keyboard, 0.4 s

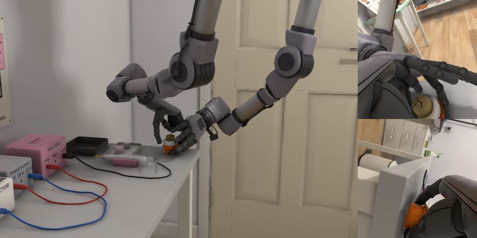R -27 437 1467, -90 42 -15, 14 -4 -99, 69, tips 19 36 125, 24 86 126, 5 153 102, -20 145 97, -43 116 92. L -25 410 1460, 7 98 -19, -95 0 -31, 36, tips 15 -12 124, 24 -81 126, 5 -44 74, -11 -40 66, -27 -38 59. Base. Camera 455, 0 23 97, 100 0 0

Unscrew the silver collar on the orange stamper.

R> x15 L> s1 q1 x25 thumb 1 -16 -1 index -2 18 -3 little 0 0 -1
